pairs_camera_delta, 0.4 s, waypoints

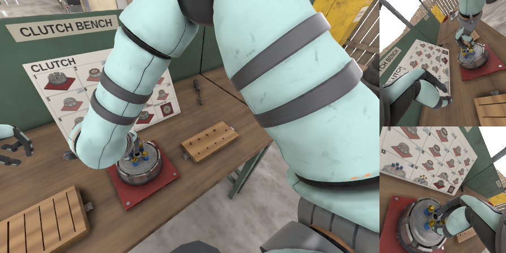R -170 82 483, -5 70 71, 11 -71 70, 18, tips 13 24 105, 20 54 105, 6 54 105. L -379 68 369, -4 70 72, -39 65 -65, 5, tips 13 -27 105, 13 -52 106, 6 -37 62. Base. Head -29 41. Camera 551, 5 -70 -71

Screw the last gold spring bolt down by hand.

R: position x=+1 y=-9 z=+9 rotation rx=+1.5 ry=-25.6 rz=-25.6 grip=-1 thumb thumb_x=+0 thumb_y=+0 thumb_z=+0 index index_x=+0 index_y=+1 index_z=+0 middle middle_x=+0 middle_y=+0 middle_z=+0 | L: position x=+0 y=+0 z=+1 rotation rx=-0.1 ry=+0.0 rz=+0.0 grip=+1 thumb thumb_x=+0 thumb_y=+0 thumb_z=+0 index index_x=+0 index_y=+0 index_z=+0 middle middle_x=+0 middle_y=+0 middle_z=+0 | base forward=+0 left=+0 turn_left=+0.0
